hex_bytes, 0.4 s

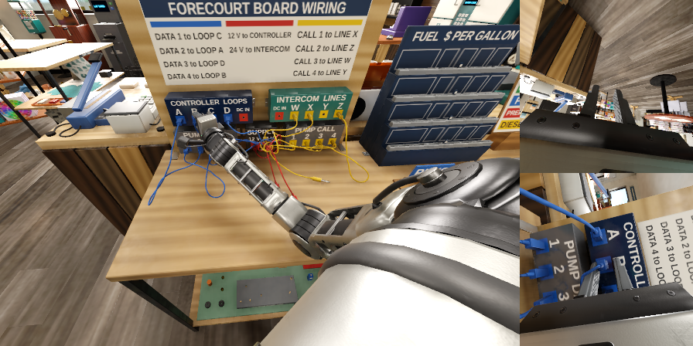R -204 295 569, -54 -1 84, 0 -100 -1, 27. L -513 230 17, -41 76 50, -77 0 -64, 27. Base. Head -40 43. Camera 472, 0 68 73, 100 0 0

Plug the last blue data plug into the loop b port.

7FE8226D0855865785C07800800800800800800C1C800800800800800
